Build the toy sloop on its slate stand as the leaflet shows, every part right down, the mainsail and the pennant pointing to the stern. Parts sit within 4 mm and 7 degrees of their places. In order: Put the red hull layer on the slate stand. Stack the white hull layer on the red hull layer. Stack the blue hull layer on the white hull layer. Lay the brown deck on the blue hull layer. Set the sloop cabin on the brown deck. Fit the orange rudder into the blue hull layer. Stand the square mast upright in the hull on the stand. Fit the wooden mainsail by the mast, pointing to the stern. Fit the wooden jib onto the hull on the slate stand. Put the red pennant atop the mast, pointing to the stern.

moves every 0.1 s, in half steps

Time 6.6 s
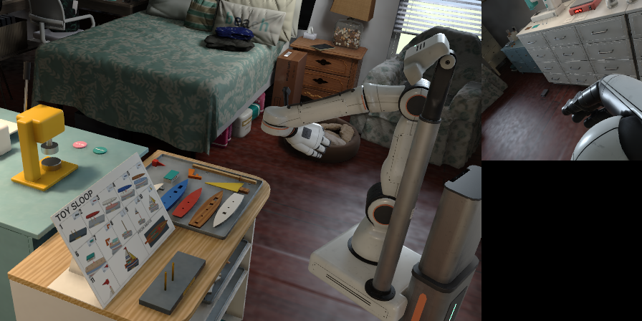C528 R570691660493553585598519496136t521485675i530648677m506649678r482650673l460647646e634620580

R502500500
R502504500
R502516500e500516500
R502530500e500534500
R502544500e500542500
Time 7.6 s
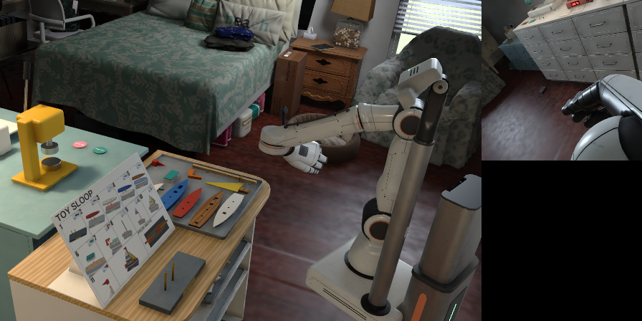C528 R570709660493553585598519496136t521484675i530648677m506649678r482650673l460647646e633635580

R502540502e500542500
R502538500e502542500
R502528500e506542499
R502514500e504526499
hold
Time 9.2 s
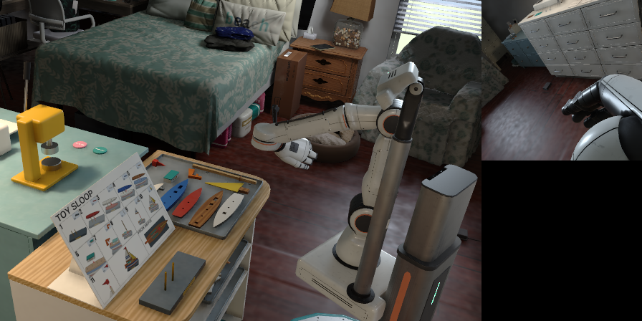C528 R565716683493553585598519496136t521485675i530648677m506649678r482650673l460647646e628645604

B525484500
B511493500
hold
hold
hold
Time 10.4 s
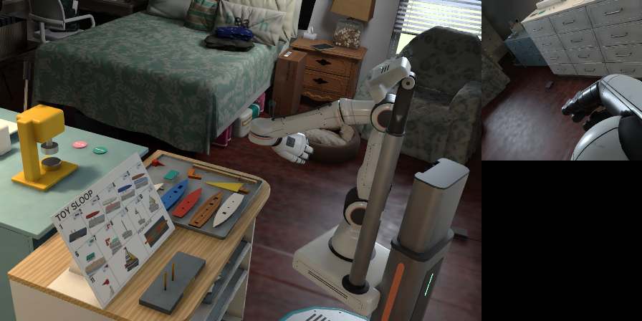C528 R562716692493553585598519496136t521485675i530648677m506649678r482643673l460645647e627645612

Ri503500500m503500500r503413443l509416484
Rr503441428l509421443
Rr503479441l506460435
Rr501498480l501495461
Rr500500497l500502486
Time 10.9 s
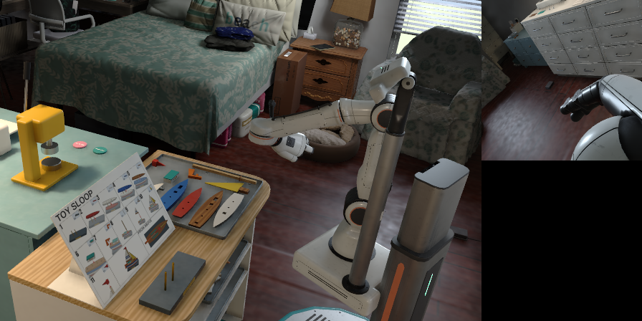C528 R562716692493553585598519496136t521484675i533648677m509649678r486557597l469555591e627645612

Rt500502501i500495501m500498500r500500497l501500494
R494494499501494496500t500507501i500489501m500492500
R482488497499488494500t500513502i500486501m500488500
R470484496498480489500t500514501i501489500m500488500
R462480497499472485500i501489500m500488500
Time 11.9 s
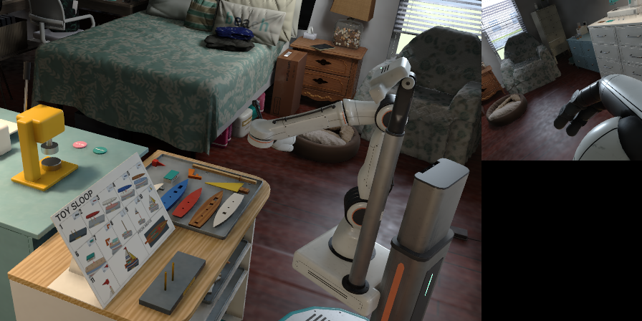C528 R544708689472558576593495537084t522510677i534614678m509616678r486557594l470555585e629645612

R461484492499468484500t500511500i500488500m500488500
R461488492499468484500t500511500i500495500m500489500
R461488492501468484500t500511500i500495500m500495500
R461490492501468484500t500510500m500497500
R463492493499468484500t500505499i500494499m500496499r500501499l500500499
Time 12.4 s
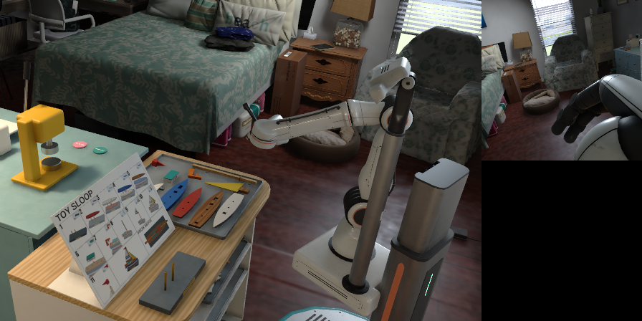C528 R532706686461564566576481563056t522527677i534604678m509604678r486557594l470555585e633645612

R465494493499466484500t500499500i500499500m500499500l500501500
R463496491499466484500t499500500l500500501
R463498491499468484500t501513498i499495499m500495499r500500498l500500499
R463498491499468484500t500502500i500501500m500501500r500500501l501500500
R465500491497466483500t500500501r500500501
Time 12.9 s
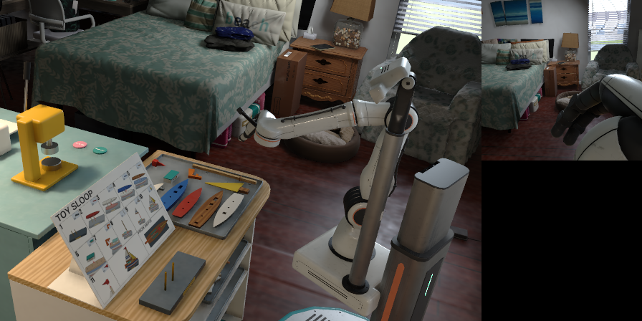C528 R521706683455572553549471582048t522532676i533601678m509601677r486557593l470556584e636645611

R467504491497466483500t499495501l500500501
R467506491499468484500
R465506491499468485500
R467508490499468485500
R467510490499466484500
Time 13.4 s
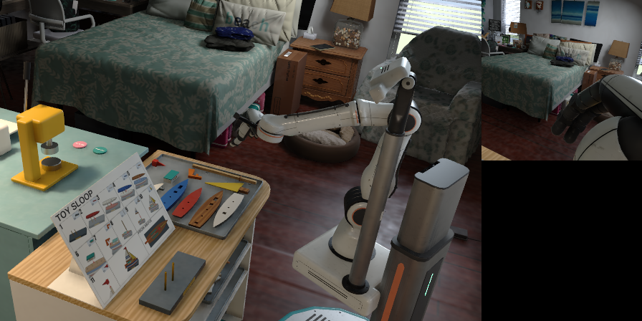C528 R512708680453579539520466592053t521529677i534603678m509604678r486557594l469556585e639646610

R467512490499466484500
R467514490499468484500
R470516488499468484500
R468520488497468483500
R470522488497468485500
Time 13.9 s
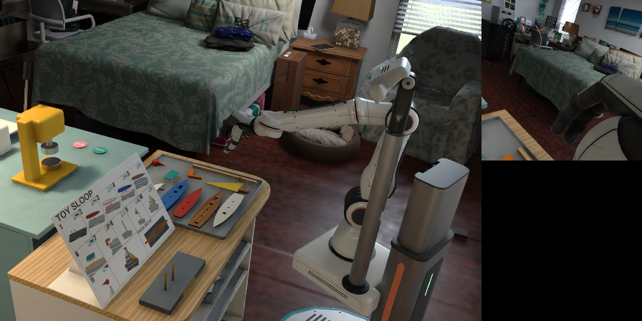C528 R502714675459588523482467593053t521529676i534603678m509604678r486557594l469556585e638646610

R470524488497468483500
R472524488499468484500
R470526486499468484500
R472530486497468485500
R472530486497468485500
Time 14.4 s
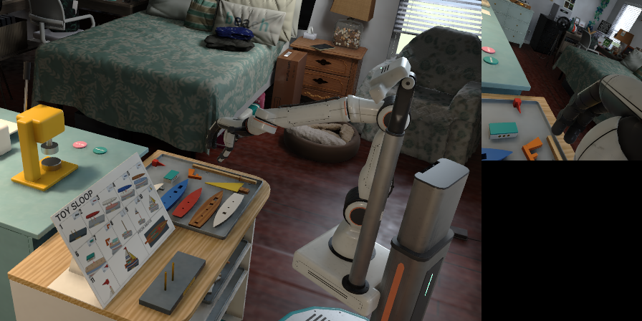C528 R494722670469594511450473582053t521529676i534603678m509604678r486557594l469556585e632645610

R474532485499470485500
R472534484499470484500
R474534485499470485500
R476534487496470487500
R478534486496472487500
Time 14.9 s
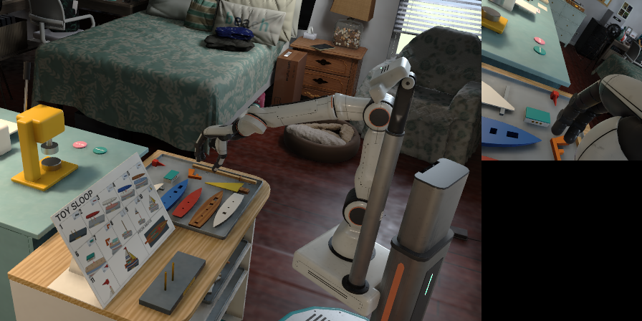C528 R487732665482598504425484564053t521529676i534603678m509604678r486557594l469556585e622645613

R479538484499472485500
R479540482499472485500
R477542483497472485500
R479546484497470485500
R481548482497472485500
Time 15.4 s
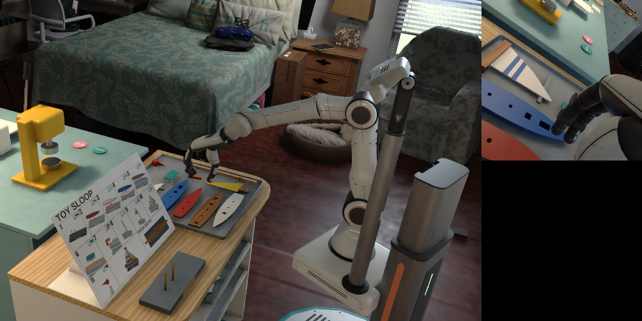C528 R481744660497600501409497541053t521529676i534603678m509604678r486557594l469556585e609646618

R488544487498482491500
R495538495498492498500
R502522498498498500500
hold
hold
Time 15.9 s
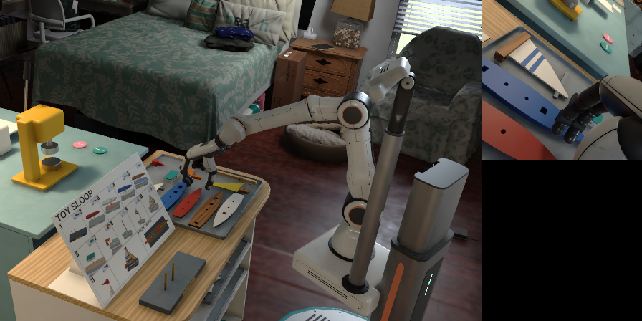C528 R480750659501600500406500535053t521529676i534603678m509604678r486557594l469556585e603648620

R504498501
hold
hold
hold
R504496501
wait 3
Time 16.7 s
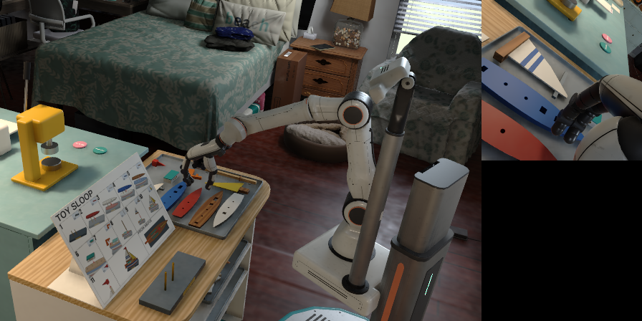C528 R480750659500600500406500535053t521529676i534603678m509604678r486557594l469556585e604648620

R505516497500500502500
R505532495
R505534497
R502526498
R502522500
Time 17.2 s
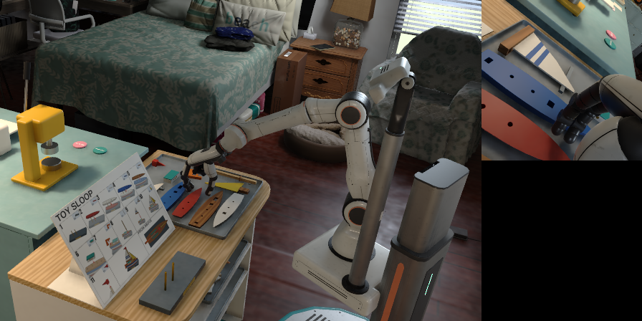C528 R481757658500600500406500535053t521529676i534603678m509604678r486557594l469556585e602648621

R501520496
R494512478
R484502458
R480500447
R478500445
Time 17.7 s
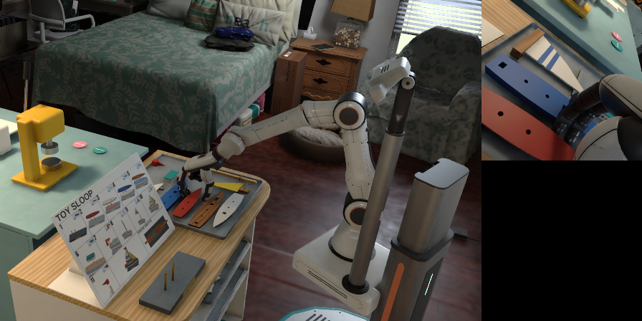C528 R478760652499600500407499536052t521530676i534603678m508602677r486557594l469556585e600649619

R478502445m501503501
R478502447
R483500454m501504502
R488498467m501505502
R493498482
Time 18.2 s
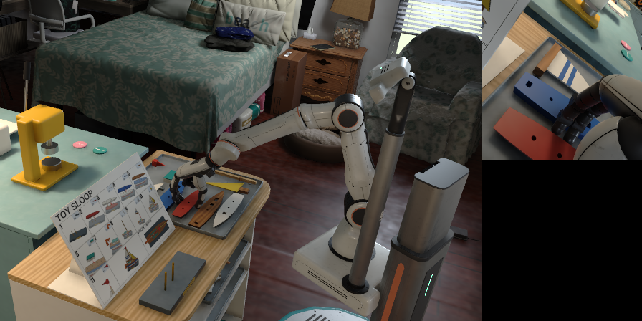C528 R472759639499600501407499536052t521529676i534603678m509602678r486557594l469556585e597649617

Rm501504501
Rm501504501
Rm500504501
Rm500504501
Rt500503500i500497500m500499500
Rt500505500i500494500m500495500
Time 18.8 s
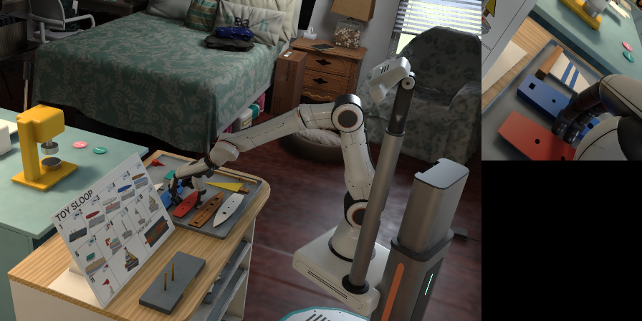C528 R472759638499600500407499536052t521530676i534603678m509603678r486557594l469556585e597649617

hold
Rt501500500i500499500m500499500
Rt501504499i500498499m500500499r500500499l501500499
Rt501508499i499497499m500498499r500500496l501500496
Rt500510498i499495499m499497499
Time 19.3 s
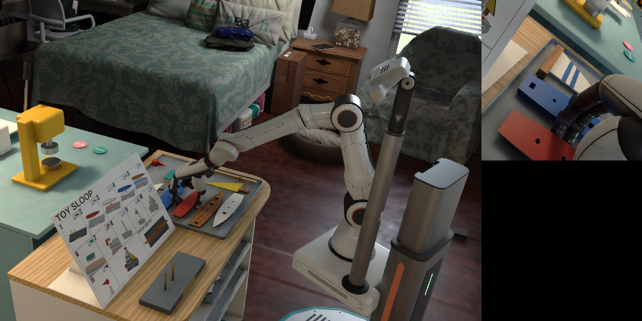C528 R472759638500600500406500535046t522532676i534600678m509600678r486557593l470556583e597649617

R502492500r500500496l501501496
R502484500t500509498i500494499m500495499r500500496l501501496
R502476500r500500496
R502472500502502500500r500501496l500501497
R502468500i499495499r499501496l500501497
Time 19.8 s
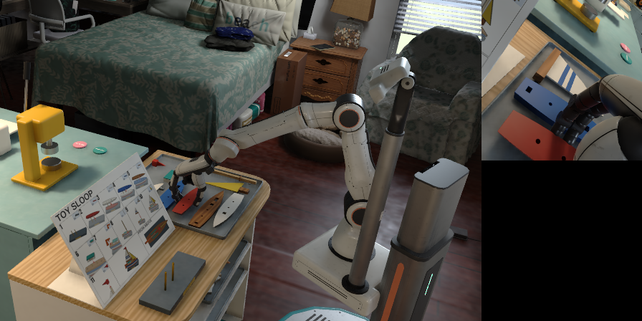C528 R472756638499600500407499536045t521533676i534599678m509599678r486557587l470557578e599649616

R502470498500500500500
R502480500t501510499r499501496l500501497
hold
hold
Rr500502498l500501498
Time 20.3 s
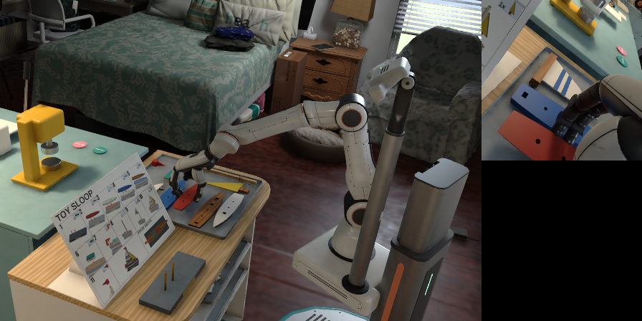C528 R472752638500600501407499536045t521533677i534599678m509599678r486558581l469559573e600648616

R504496499
R513484488501500504500
R521468476500500508500
R534448462502500511500
R542434451504500513500
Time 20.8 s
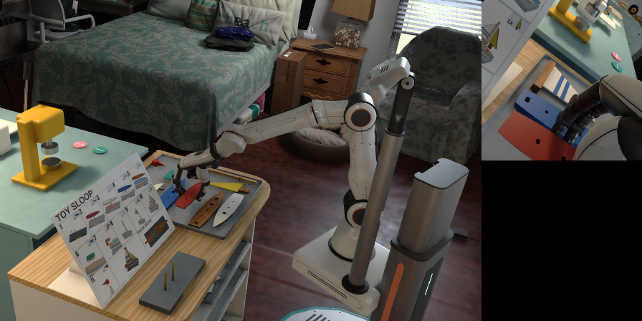C528 R475747634495600501407495536045t521533677i534599678m509599678r486560580l469560572e609646614

R546428444503500515500
R544430439501500516500
R540436432501500516500
R535442427499498516500
R526454419499498516500
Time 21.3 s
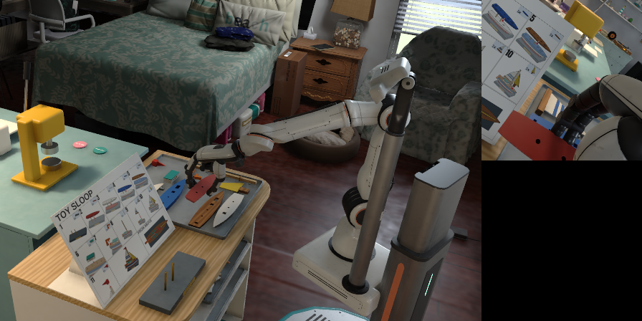C528 R486727615477597503409477536045t521533677i534599678m509599678r486560580l469560572e632645613

R517466416497500514500
R506474405496498511500
R499480402493498507500
R493488399491498502500
R489494398492498498500
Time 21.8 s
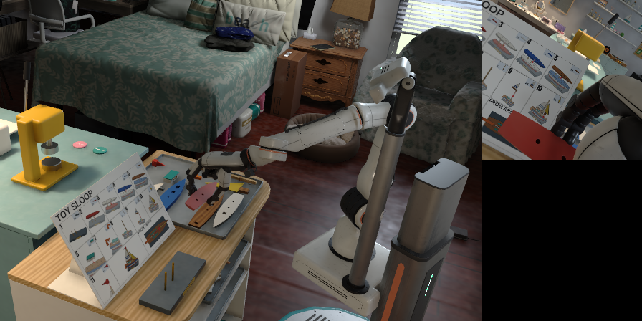C528 R487720593468595500412470536045t521533677i534599678m509599678r486560580l469560572e634645615

R484500397493496496500
R479506400493496496500
R476510404493498495500
R474514403496498491500
R470516404497498485500
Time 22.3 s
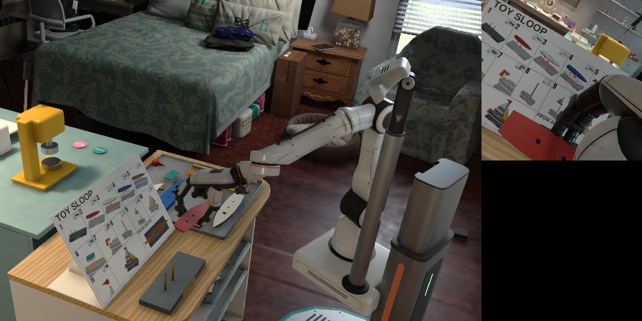C528 R481723562473596495410476537045t521533677i534599678m509599678r486560580l469560572e618645608

R466518404500498478500
R463520409503498474500
R464522415503498472500
R464526422505498473500
R469528431505498476500
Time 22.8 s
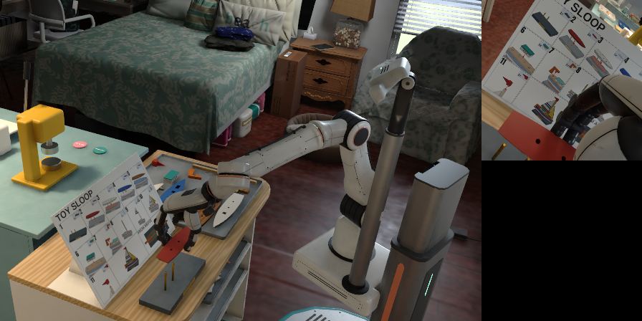C528 R473729537497600499407498536045t521533677i534599678m509599678r486560580l469560572e592654590

R482532458503498486500
R495530485499498494500
R500516500498500500500
R500502502
hold
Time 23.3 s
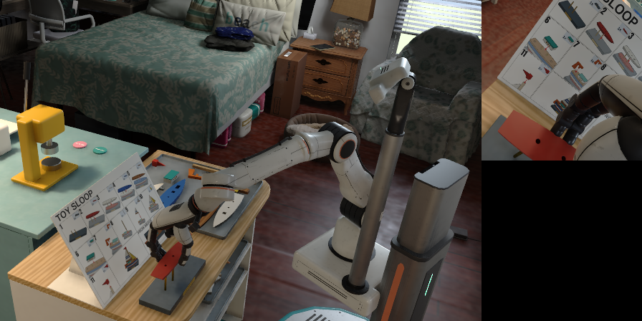C528 R470736531505600501407504535045t521533677i534599678m509599678r486560580l469560572e584660584

R502498502
hold
hold
hold
R501498504
hold
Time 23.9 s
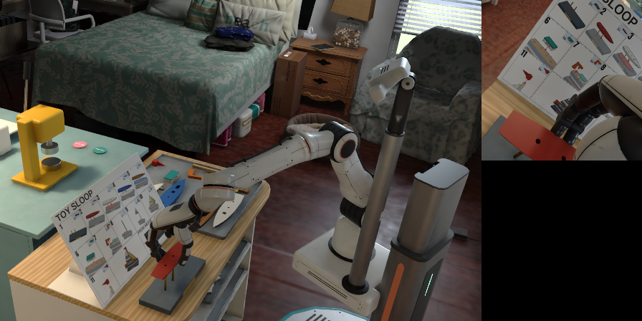C528 R470736531504600500406504535045t521533677i534599678m509599678r486560580l469560572e585659584

hold
hold
R502502500500500502500
R504508501498498502500
R504510501498498502500
R502508502
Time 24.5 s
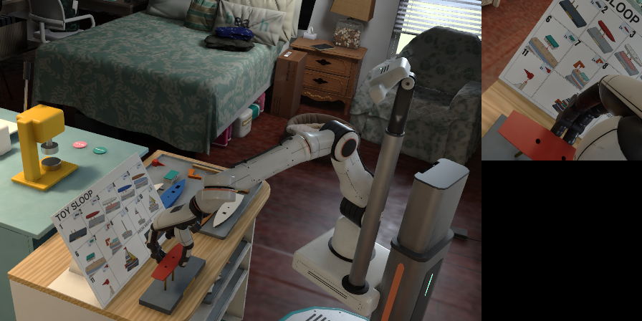C528 R470737532504600499406504534045t521533677i534599678m509599678r486560580l469560572e585659585

R500508502
R500508502
hold
hold
hold
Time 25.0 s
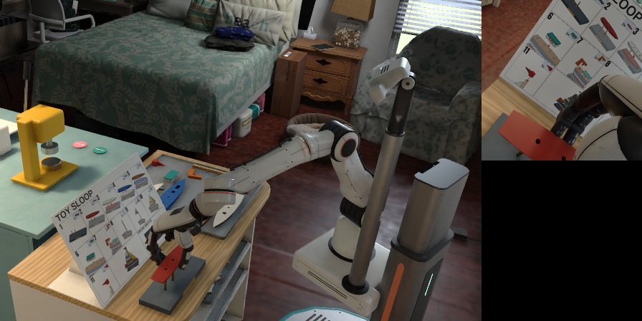C528 R470739532503600499406503534045t521533677i534599678m509599678r486560580l469560572e585659585

R502514500
R502532500
R502542500
R502542502502502502500
R502542502
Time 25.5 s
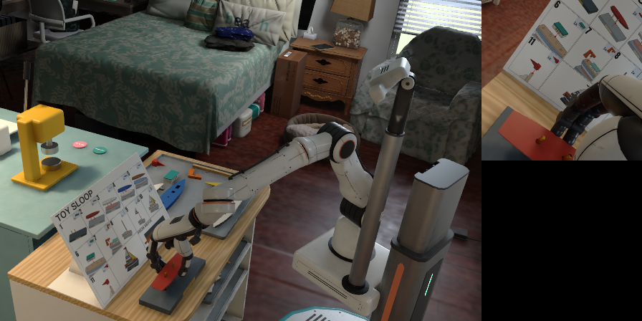C528 R470748532503600500406503535045t521533677i534599678m509599678r486560580l469560572e584660584

R502540502
R500530500
R500518502
R502506502
R502500502
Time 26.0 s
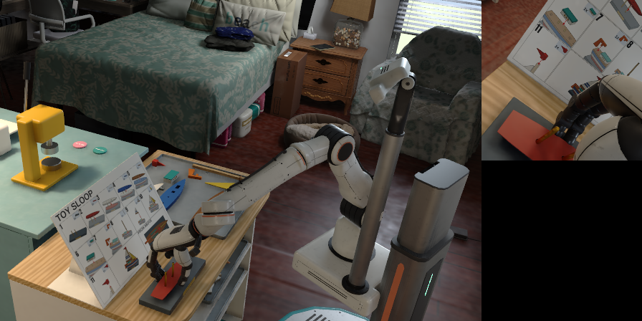C528 R470755532503600500406503535045t521533677i534598678m509599678r486560580l469560572e583661583

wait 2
Rt501505499i500498500m500498500
Rt501500500i500499500m500499500
Rt500499500i500501500m500501500
Rt500499500i500502500m500502500
Rt500498500i500503500m500503500
Rt500498500i500504500m500503500
Rt500495500i500507500m500505500r500500504l501498504
Rt500496500i500508500r500498505l500498504
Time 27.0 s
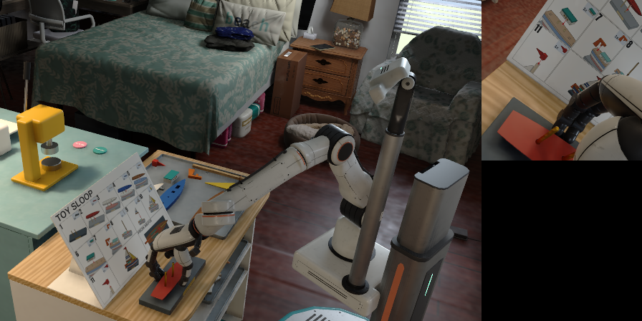C528 R470755532503600500406502535053t521528677i534603678m509603678r486560580l469559573e583661583

Rt500498500i500507500r500496506l501497508
Rr500498508l500499505
R502490502l501500505
R502472500r500501505l501500502
R502446500i500498501r500500503l501500502
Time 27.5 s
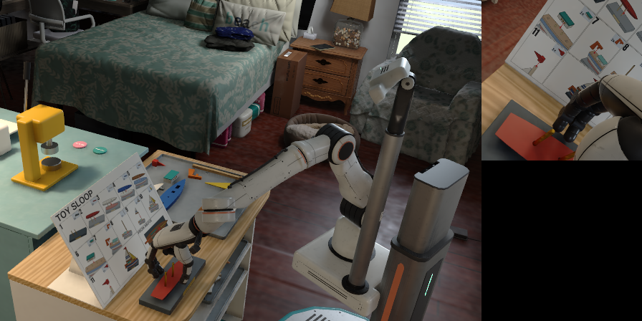C528 R470751532503600500406502535060t521526677i534610678m509606678r486557591l470556582e583661583

R502422500r500500503l500500502
R504426513498508498500i500497500l500500502
R504448533496520497500l500499502
R504478552493530495500
R507496558491534494500l501499501
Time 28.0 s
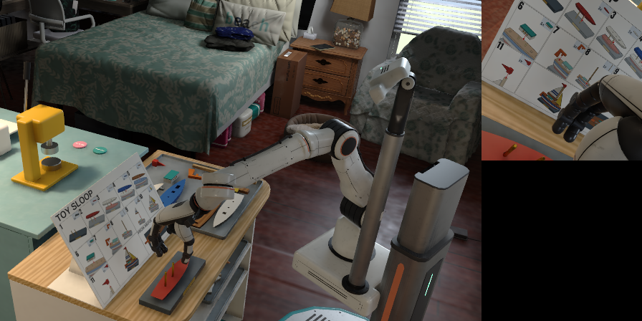C528 R471738539504600495414506550059t521526677i534606678m509606678r486557594l469556584e586658586

R507506558493534495500
R509508559495534495500
R509508559495536495500
R511508559493536495500
R511508557495536495500
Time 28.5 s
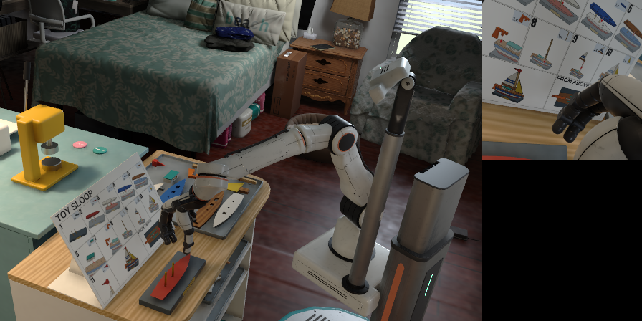C528 R473740554505599486435514575059t521526677i534606678m509606678r486557594l470555585e585657591

R513508558495536495500
R513508558495536495500
R513506558497536495500
R516506556497536495500
R516506554497534495500
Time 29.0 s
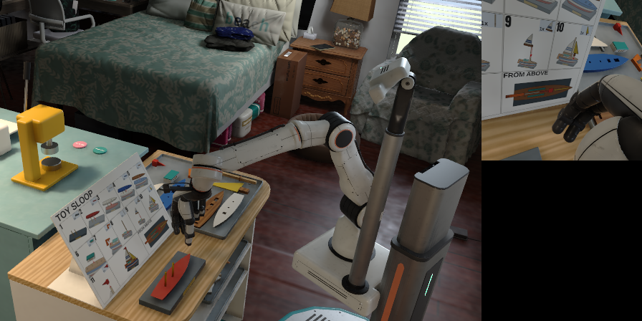C528 R476742569503598479465521591059t521526677i534606678m509606678r486557594l470555585e585656595

R516506556497536495500
R516506554497536495500
R518506552499536496500
R519506551499536496500
R520506553498536498500
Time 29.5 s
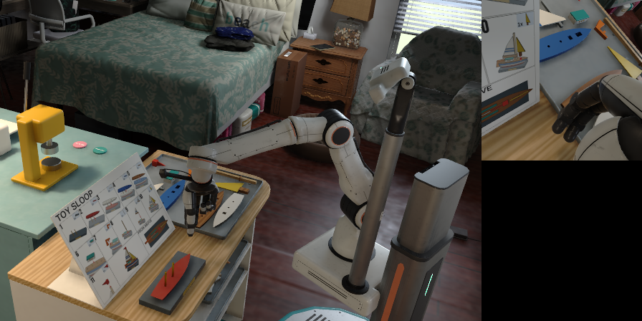C528 R480744583498597475499525597059t521526677i534606678m509606678r486557594l470555585e584656599

R520504553498534498500
R521504551499534496500
R521504549499536496500
R521504549499536496500
R523504549499536496500
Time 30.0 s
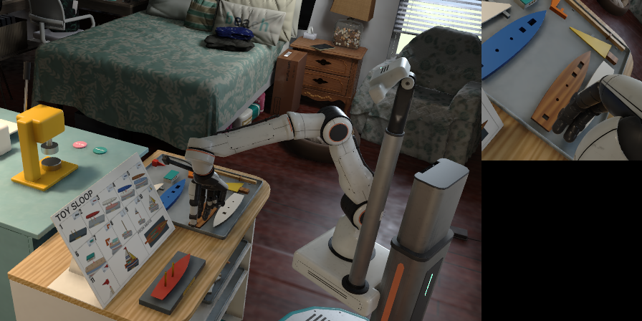C528 R485746597492596475532527591059t521526677i534606678m509606678r486557594l470555585e584655603

R523504549501536494500
R523504547501536494500
R524504545501536496500
R525504548501536496500
R524502545501534494500
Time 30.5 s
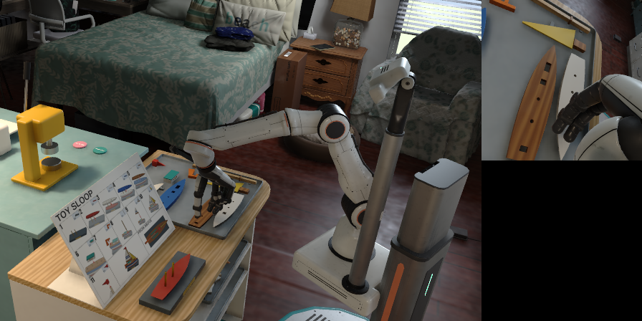C528 R491747610487597478562525574059t521526677i534606678m509606678r486557594l470555585e584655607

R526502546501536494500
R526502544501536494500
R526502544501534494500
R524502543503534494500
R526502542503536494500
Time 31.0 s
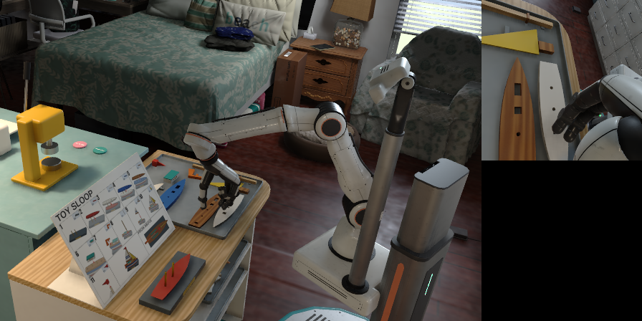C528 R497748623485598484584521550059t521526677i534606678m509606678r486557594l470555585e583655612

R527500540501536494500
R527500540502536492500
R527502540502536492500
R527502538504536493500
R527500538504534493500
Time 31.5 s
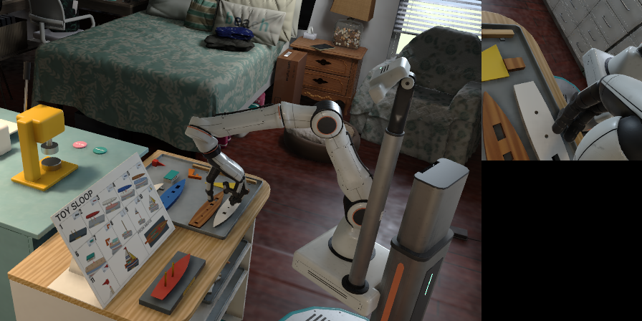C528 R504749634487599491597515518059t521526677i534606678m509606678r486557594l470555585e582656617

R527500538504534493500
R527500538502536490500
R528500536502536490500
R528500534504534491500
R528500534504534491500
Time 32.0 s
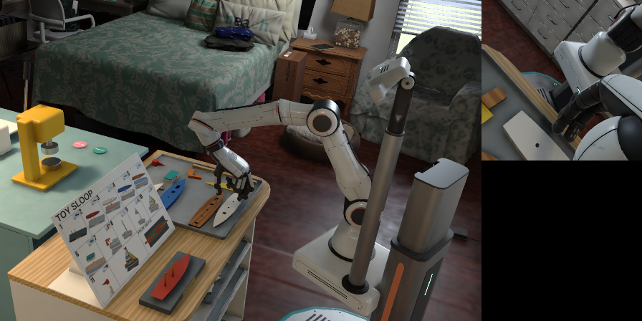C528 R511749643492600497599507488059t521526677i534606678m509606678r486557594l470555585e580657622

R526498534502534490500
R524498531502530490500
R520508524502524492500
R514522513501514496500
R507524505500506498500
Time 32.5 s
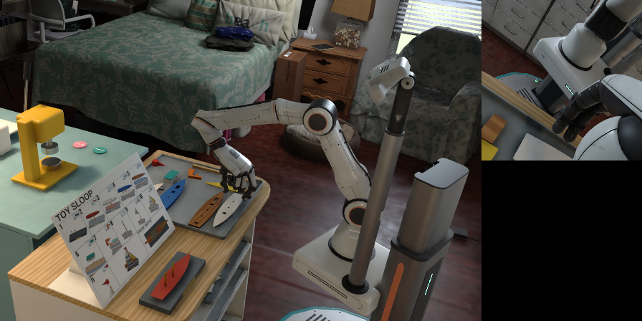C528 R516752651499600500593500463059t521526677i534606678m509606678r486557594l470555585e579659628

hold
hold
hold
hold
hold
R505498497
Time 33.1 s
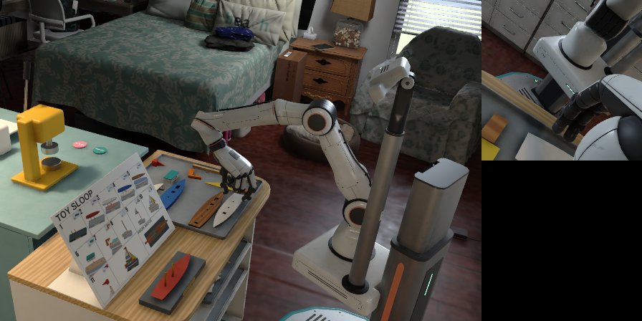C528 R516753651500600500593500463059t521526677i534606678m509606678r486557594l470555585e578660628

hold
hold
hold
R504510513
R506522524
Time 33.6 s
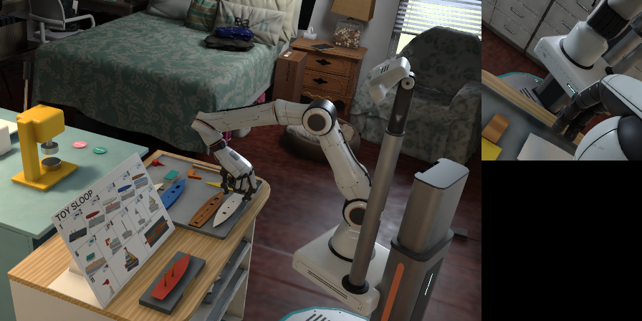C528 R517755652500600500593500463059t521526677i534606678m509606678r486557594l470555585e578660628

R502524521
R498518508502500500500
R500516502
R500514498
R495508485
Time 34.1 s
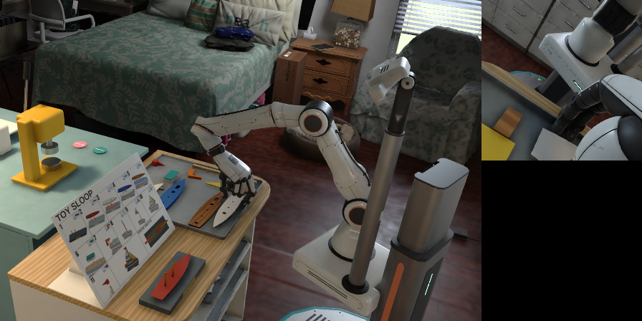C528 R516760654500600501593500463057t521527677i534606678m509605678r486557594l470555585e576661629

R490506469m499501500
R485504454t500499500m499502500
R482502448
R485500450m500504501
R490498459m500504501
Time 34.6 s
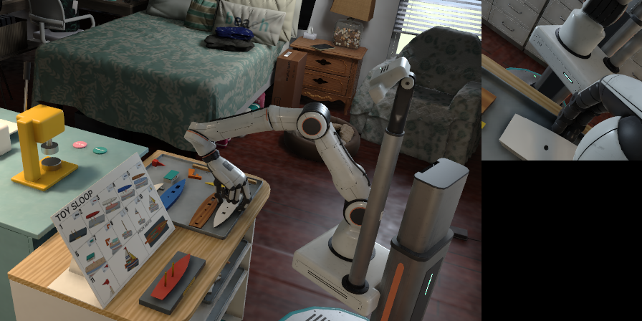C528 R511760642500600501593500463057t522527677i534606678m509604677r486557594l470555585e574662626

R494498476m500505501
hold
Rm500505501
hold
Rt500503500i500497500m500500501
Rt500505500i500495500m500497501
